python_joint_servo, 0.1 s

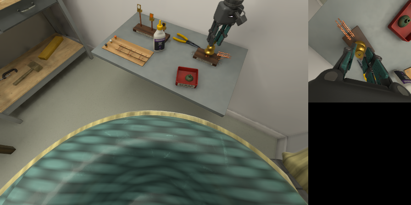R joints 149 28 21 112 -44 -53 24, 677 -236 112, 0 1 -100, -20 98 1, 28. Torso joints 407. Base. Camera 114 5 505, 46 4 -89, 8 -100 0
arm.servo_j([2.607, 0.487, 0.370, 1.962, -0.764, -0.929, 0.424])
arm.gripper.move(0.028)
torso.move(0.407)
base.move(0.000, 0.000, 0.000)

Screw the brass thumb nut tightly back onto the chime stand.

arm.servo_j([2.564, 0.575, 0.459, 1.964, -0.874, -0.995, 0.036])
